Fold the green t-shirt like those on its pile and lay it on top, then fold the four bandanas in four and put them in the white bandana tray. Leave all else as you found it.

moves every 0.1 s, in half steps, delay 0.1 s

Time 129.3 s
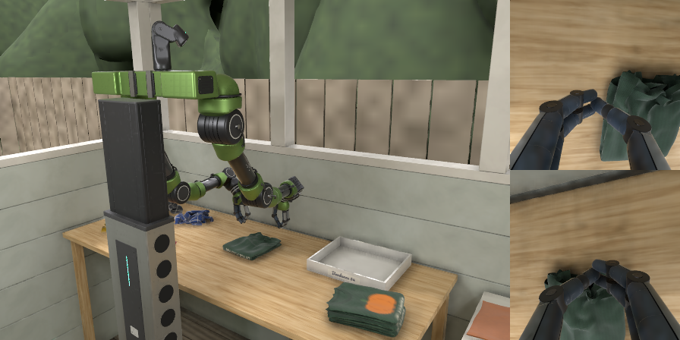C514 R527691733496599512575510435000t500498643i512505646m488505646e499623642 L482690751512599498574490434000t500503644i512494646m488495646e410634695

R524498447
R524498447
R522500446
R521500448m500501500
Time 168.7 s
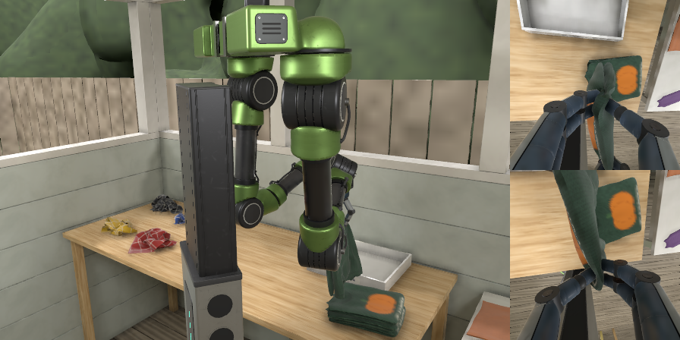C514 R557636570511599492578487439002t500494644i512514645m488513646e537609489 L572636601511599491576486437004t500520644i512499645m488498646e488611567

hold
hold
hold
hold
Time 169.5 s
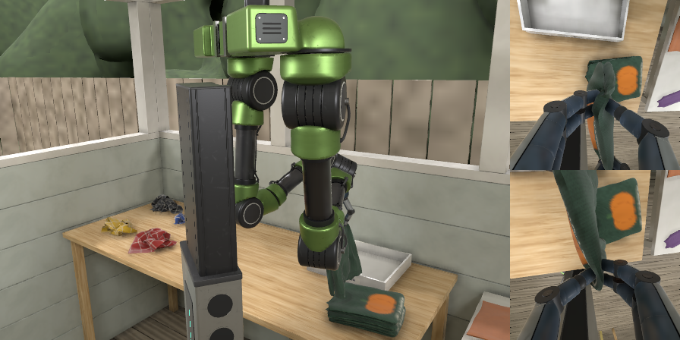C514 R557636571511599491579486440002t500494644i512514645m488513646e538609489 L572637601511599491576486437004t500520644i512499645m488498646e488611567

hold
hold
hold
hold
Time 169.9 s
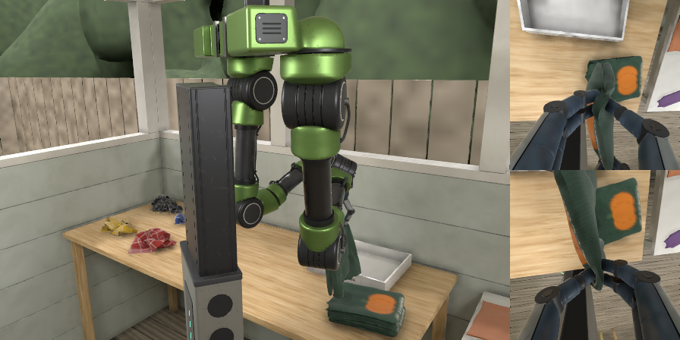C514 R557636571511599491579486440002t500494644i512514645m488513646e538609489 L572637601511599491576486437004t500520644i512499645m488498646e488611567

hold
hold
hold
hold
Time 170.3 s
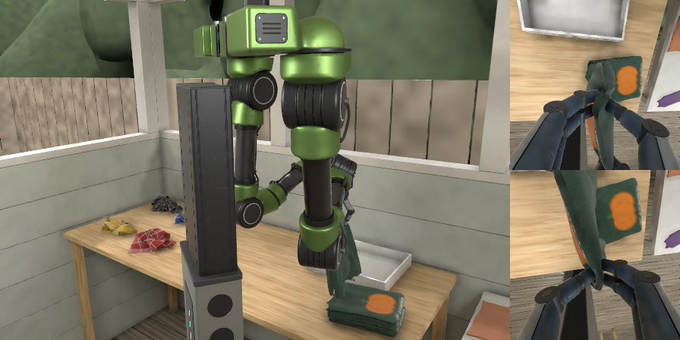C514 R557636571511599491579486440002t500494644i512514645m488513646e538609489 L572637601511599491576486437004t500520644i512499645m488498646e488611567

hold
hold
hold
hold
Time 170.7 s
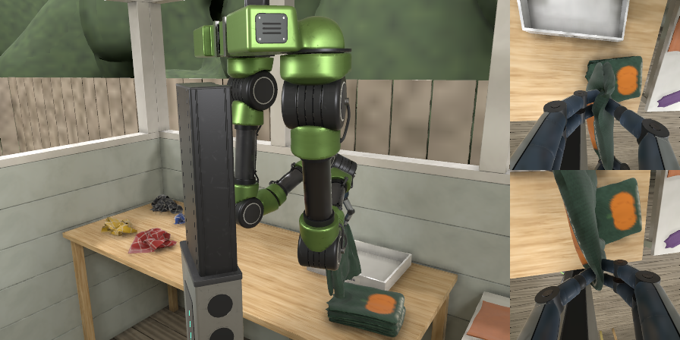C514 R557636571511599491579486440002t500494644i512514645m488513646e538609489 L572637601511599491576486437004t500520644i512499645m488498646e488611567

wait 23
R502500496503500504500 L502500496503500504500
R506500492505500507500 L506500494505500507500
R512502490507500513500 L510500490507500513500
R513502489508498515500 L513502489508498515500
R516502486509498516500 L516502486508498515500
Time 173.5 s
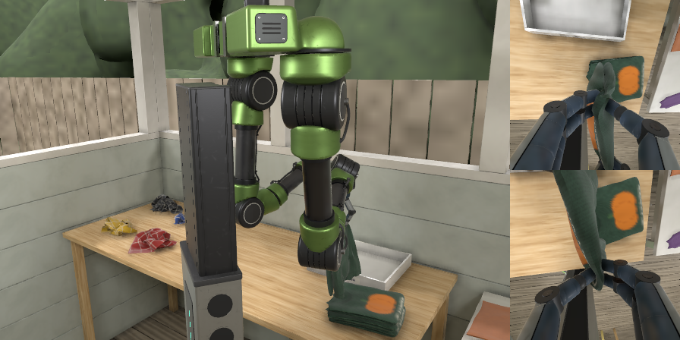C514 R558636570507600494579491439002t500494644i512514645m488513646e538610488 L573637600507600494577491437004t500520644i512499645m488498646e489611569

R519502485509498516500 L518502487509500518500
R523504483510500519500 L522504484509500518500
R527506483509500521500 L525504482509500521500
R531508480511500522500 L529504479511498522500
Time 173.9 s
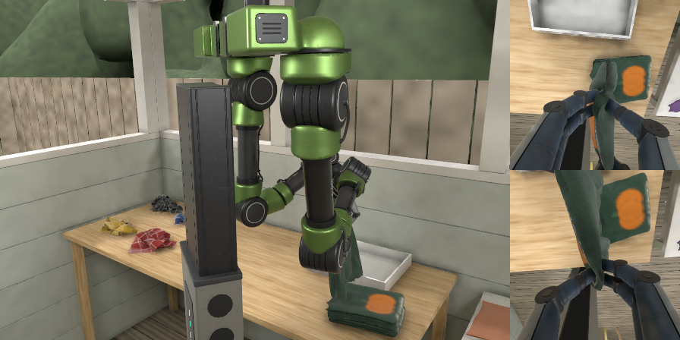C514 R560636568499600498580500440002t500494644i512514645m488513646e539610487 L575637599498600497578500437004t500519644i512499646m488498646e492612572

R534508479513498523500 L532506478513498523500
R535510478513498523500 L533506477513498523500t500481492
R535512476512498524500 L535510476513498523500
R538522475512500524500 L537520477513500523500
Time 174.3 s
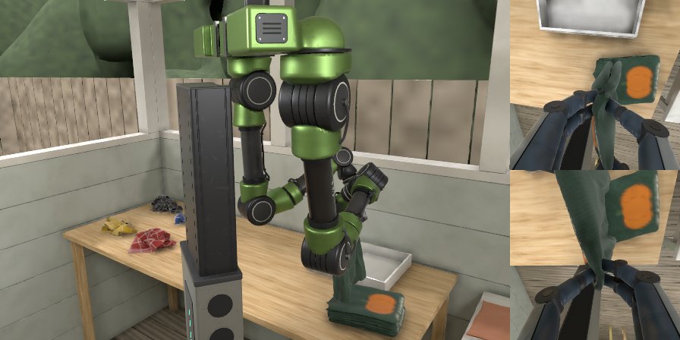C514 R565637566486599504579513441002t500494644i512514645m488513646e541610485 L580638596486599504577513438004t500519643i512499646m488498646e499612575

R540530476511500522500 L539530478511500522500
R539538478510500519500 L538538479510500519500
R535542480508500515500 L535542480508500515500
R532544483505500512500 L532542483505500512500
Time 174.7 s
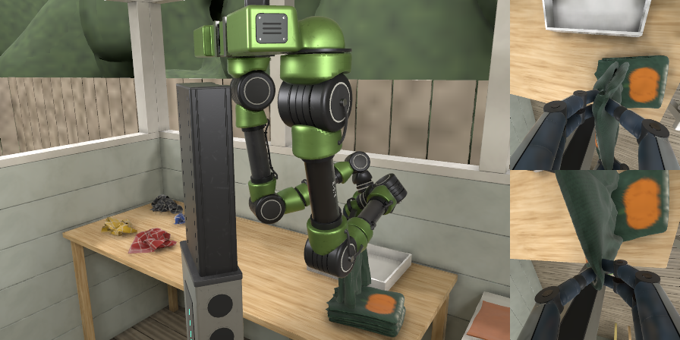C514 R571641562474596510577527442002t500494644i512513645m488513646e543610483 L586641593475596510575526439004t500519643i512498646m488498646e508611577

R528544485504500509500 L527544483504500509500
R524544485503500506500 L525542486503500506500
R520542488504500505500 L520540488
R514530491503500504500 L514530491501500503500
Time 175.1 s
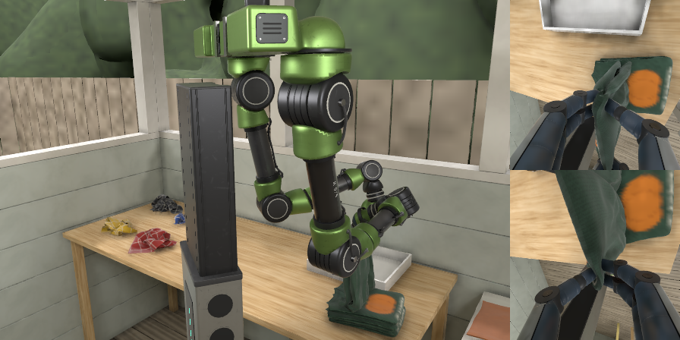C514 R576648560469594513575533443002t500494644i512513645m488513646e545610483 L591648590468594512573532440004t500519643i512498646m488497646e513610577

R507518495
hold
hold
hold
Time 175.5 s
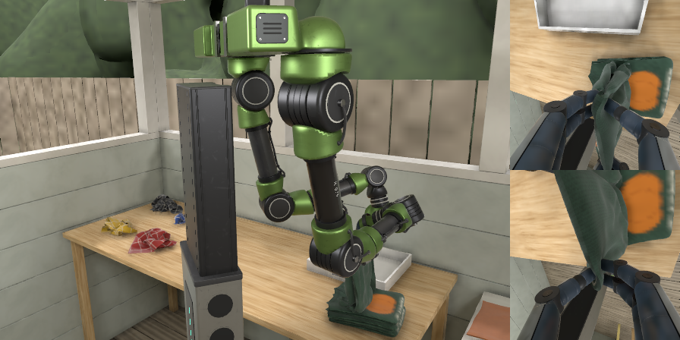C514 R578651559467593514575535444002t500494644i512513645m488513646e546609483 L593652589467594513573534441004t500519643i512498646m488497646e515610578

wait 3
L497500501
hold
hold
L498502499502500501500
hold
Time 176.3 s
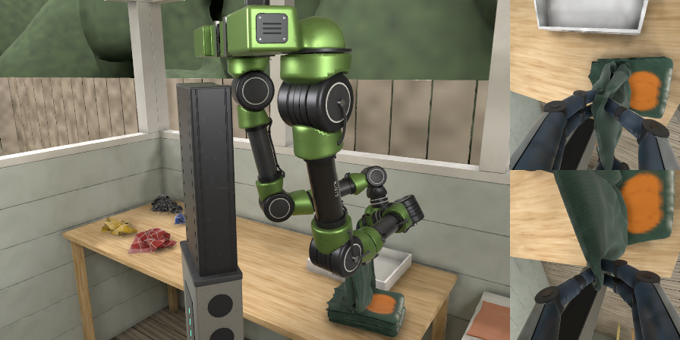C514 R578651559467593514575535443002t500494644i512513645m488513646e546609483 L592652590467594513573534441004t500519643i512498646m488497646e514610578

hold
L498500499
R498498499 L498498499
R496484498499500497500 L497482501497500496500i500516491
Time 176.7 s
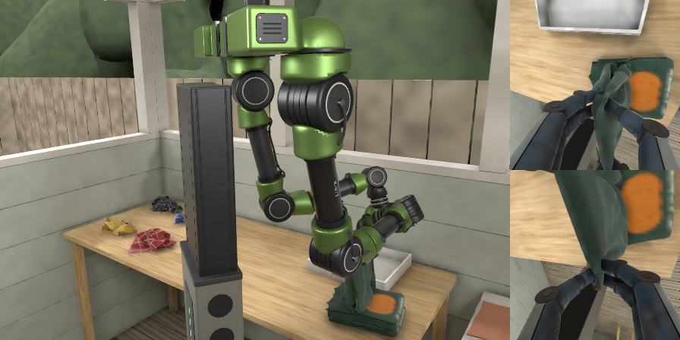C514 R578651559467593514575535443002t500494644i512513645m488513646e546609483 L592652590467593513573534441004t500519643i512498646m488497646e515610577

R496466500498500492500 L496466500496500491500
R493454501495500488500 L495454502495500488500
R490448502493500487500 L492448502493500487500
R487448502491500486500 L489448503493500487500
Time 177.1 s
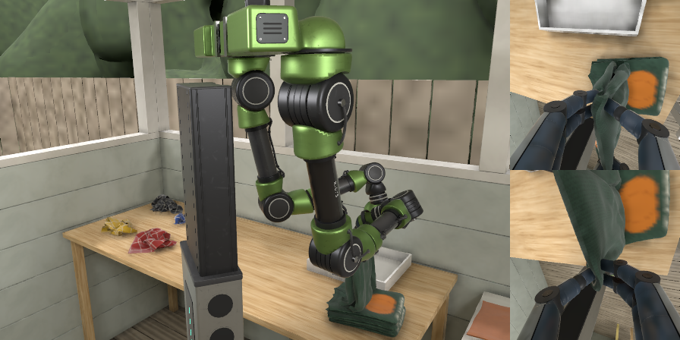C514 R578648559470594513576532443002t500494644i512513645m488513646e545609483 L592648590470595512574531440004t500519643i512498646m488497646e514610578

R486452504492500485500 L486452506492500485500
R483462507492500485500 L483462507492500485500
R478472507494500486500 L477472508492500485500
R467480512494500486500 L468480513494500486500
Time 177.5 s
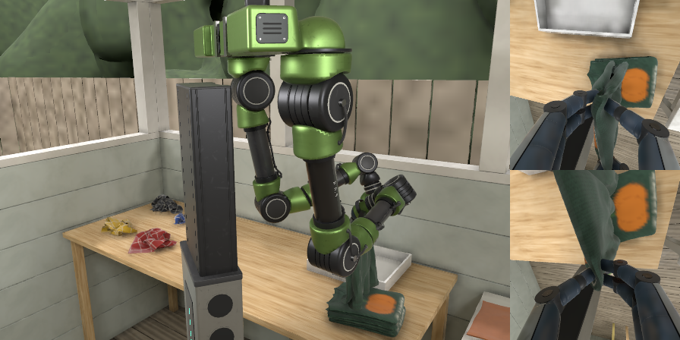C514 R576639560478597508578522442002t500494644i512513645m488513646e544610484 L591640591479597507576521439004t500519643i512498646m488498646e509611577

R456486520493500487500 L456488520493500487500
R440490527493500487500 L441492525493500487500
R430494533493500487500 L430494533493500487500
R424496537494500486500 L424496537494500486500
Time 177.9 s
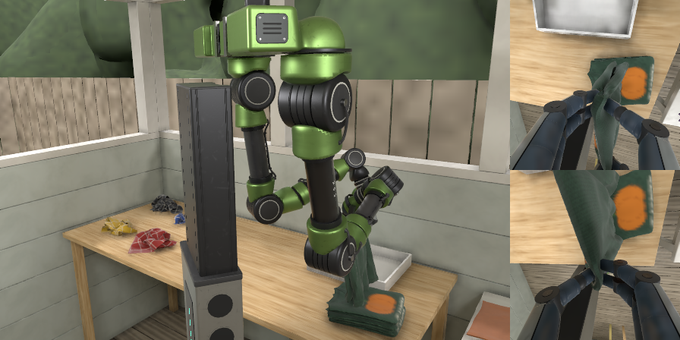C514 R569637563485599504580514441002t500494644i512513645m488513646e541610485 L584638594486599504578513438004t500519643i512499646m488498646e501612576

R421498538494500486500 L421496538494500486500
R419500538495500488500 L420500537495500488500
R419504538497500489500 L420504537494500490500
R421508538496500491500 L422508536495500493500
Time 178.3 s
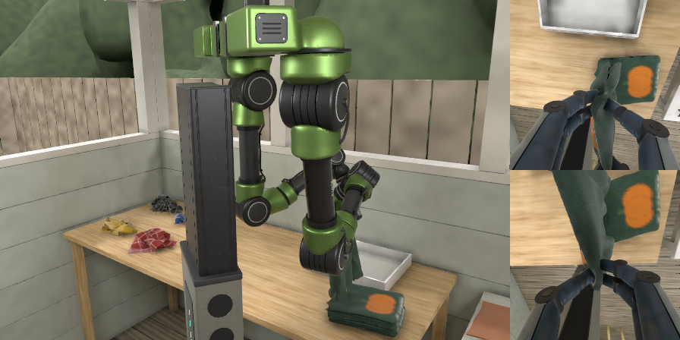C514 R559637568492600501580507441002t500494644i512514645m488513646e539610485 L574637599493600501578506438004t500519643i512499646m488498646e493612572

R425512535498500492500 L427512536497500494500
R435514529497500494500 L437514530497500494500
R449516523498500495500 L449518523497500494500
R467522514 L466522514498500495500
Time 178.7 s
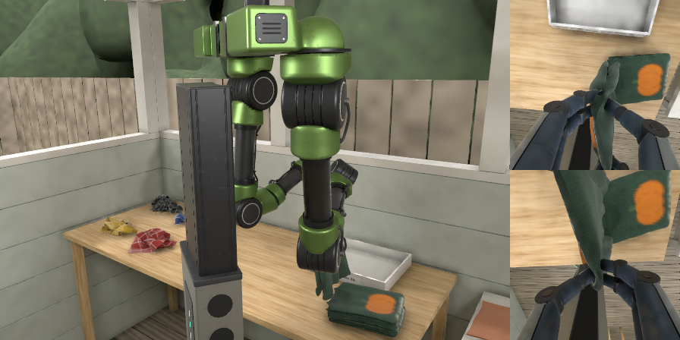C514 R547639574497600499581501441002t500494644i512514645m488513646e536610487 L562639605497600498579501438004t500519643i512499645m488498646e486611565

R480526508499500497500 L480528508
R489536503 L489536503
R493542501 L493542501
R496548500 L496548500
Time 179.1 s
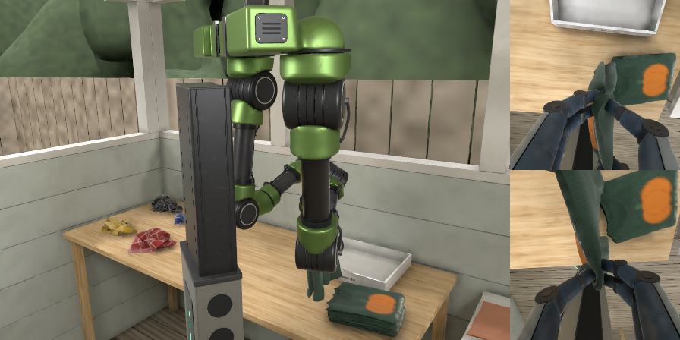C514 R544642576499600498581500441002t500494643i512514645m488513646e535610487 L558642606499600497579499438004t500519643i512499645m488498646e484610562

R496548500 L496548500
R498538499 L498536499
L498522499
hold
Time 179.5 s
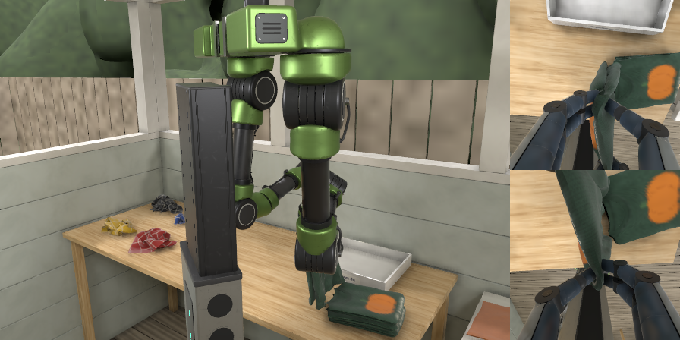C514 R543649576499600498581500441002t500494643i512514645m488513646e535610485 L558650607499600497579499438004t500519643i512499645m488498646e483610561

hold
hold
hold
hold
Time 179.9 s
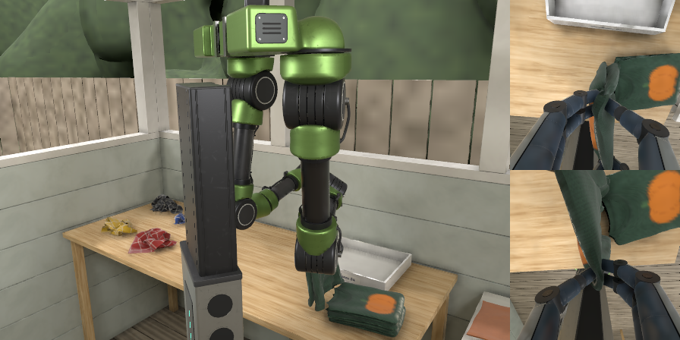C514 R543650576499600498581500441002t500494643i512514645m488513646e535610485 L558650607499600497579499438004t500519643i512499645m488498646e483610561

hold
hold
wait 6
R492502502 L492502502
R483504507 L486504506
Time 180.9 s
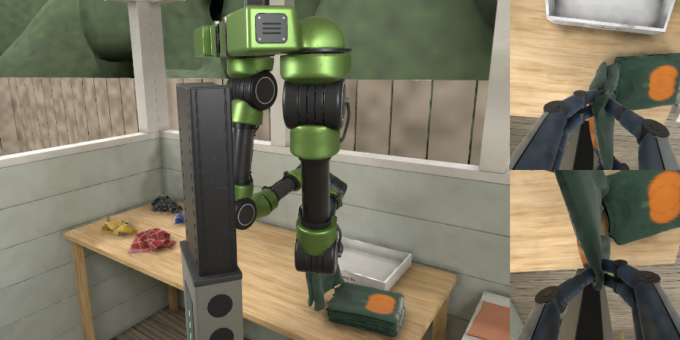C514 R543650576499600498581500441002t500494643i512514645m488513646e535610485 L558650607499600497579499438004t500519643i512499645m488498646e483610561

R476506512 L477504508
R470508514 L472506510
R470508514 L471506512
R474506511 L474506511
